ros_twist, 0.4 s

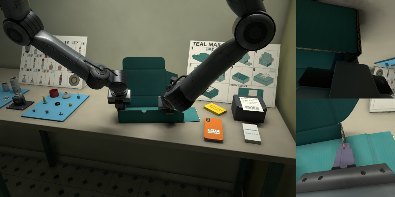R 255 -214 35, 77 -5 -63, -7 -100 -1, 2. L 281 -4 28, 52 2 -86, 8 99 7, 14. Base. Camera -628 -66 543, 89 -6 -46, -8 -100 -2

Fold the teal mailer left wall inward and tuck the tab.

right_twist: {linear: {x: 0.000, y: -0.001, z: 0.014}, angular: {x: 0.00, y: 0.06, z: -0.02}}
right_gripper: {position: 0.004}
left_twist: {linear: {x: 0.010, y: -0.001, z: -0.012}, angular: {x: 0.00, y: -0.16, z: -0.01}}
left_gripper: {position: 0.010}
cmd_vel: {linear: {x: 0.000, y: 0.000}, angular: {z: 0.000}}
